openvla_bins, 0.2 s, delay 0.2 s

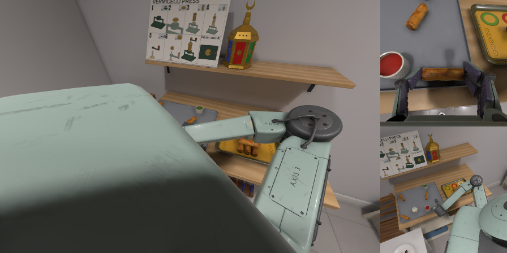R 4 89 623, 30 20 93, 92 21 -34, 92. Base. Head 58 42. Camera 516, 0 -74 -67

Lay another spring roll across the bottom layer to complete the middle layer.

128 128 128 128 128 128 184 128 128 128 128 128
